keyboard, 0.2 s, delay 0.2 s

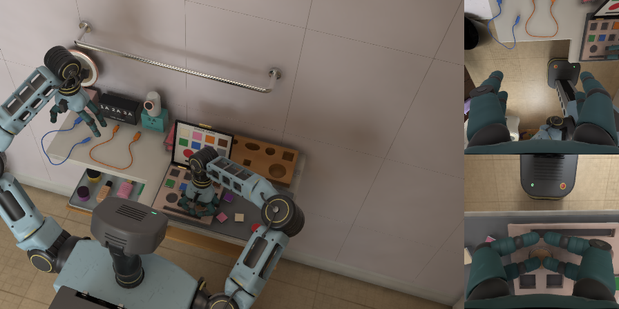R -22 1507 855, -7 97 -21, -96 0 28, 4, tips 19 -10 110, 19 10 109, -19 9 103, -19 -9 103. L -355 1204 960, 0 100 0, 95 0 -32, 112, tips 19 66 131, 19 -66 131, -19 -66 131, -19 66 131. Base. Camera 1525, 5 81 58, 100 -6 0

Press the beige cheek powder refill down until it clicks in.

R> d1 r16 w1 x1 middle 0 1 1 L> d1 f1 w2
